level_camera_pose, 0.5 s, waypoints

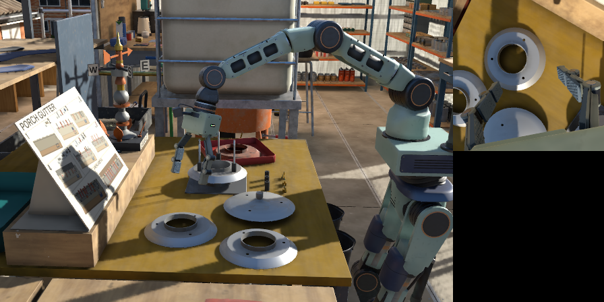R -101 531 1401, -23 95 -21, -68 0 73, 110. Base. Camera 1548, 0 31 95, 100 -1 0
R475633600477595479432500573110 B500500500

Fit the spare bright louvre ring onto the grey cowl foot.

R470651583478594475425501567110
